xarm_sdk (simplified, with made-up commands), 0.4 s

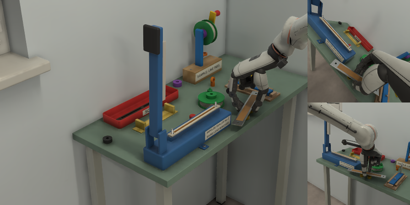R 407 -431 37, 0 0 -100, 100 1 0, 26, tips 21 41 176, 33 89 178, 9 89 178, -14 58 84, -30 58 76. Camera 23 1018 831, 40 -79 -46, -90 -43 -4
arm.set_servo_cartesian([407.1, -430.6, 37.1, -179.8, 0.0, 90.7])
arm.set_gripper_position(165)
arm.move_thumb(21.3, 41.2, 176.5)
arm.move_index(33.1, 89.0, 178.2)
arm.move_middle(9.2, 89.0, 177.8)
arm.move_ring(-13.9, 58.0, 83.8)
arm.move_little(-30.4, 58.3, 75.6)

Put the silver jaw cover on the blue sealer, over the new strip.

arm.set_servo_cartesian([417.3, -408.8, 103.5, -179.9, 0.0, 89.7])
arm.set_gripper_position(73)
arm.move_thumb(23.0, 61.6, 170.8)
arm.move_index(31.7, 78.9, 175.2)
arm.move_middle(8.7, 78.4, 173.9)
arm.move_ring(-13.8, 59.1, 80.2)
arm.move_little(-30.5, 59.5, 72.1)
